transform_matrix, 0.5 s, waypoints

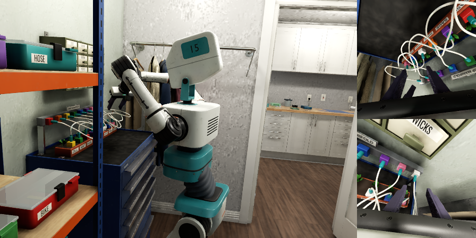R 694 -217 233, 76 -9 -64, 26 -86 43, 60. L 567 -86 205, 63 -34 -70, 47 88 0, 60. Base. Camera -364 1088 427, 39 -90 -18, -91 -41 6
right matrix: 0.591 0.265 0.762 0.694 0.497 -0.864 -0.085 -0.217 0.635 0.429 -0.642 0.233; gripper: 0.060
left matrix: -0.613 0.473 0.632 0.567 0.331 0.881 -0.339 -0.086 -0.717 0.001 -0.697 0.205; gripper: 0.060
base: 0.000 0.000 0.000

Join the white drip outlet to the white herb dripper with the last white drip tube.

right matrix: 0.594 0.266 0.759 0.678 0.496 -0.864 -0.085 -0.221 0.633 0.427 -0.645 0.242
left matrix: -0.615 0.474 0.630 0.553 0.332 0.880 -0.339 -0.090 -0.715 0.000 -0.699 0.223
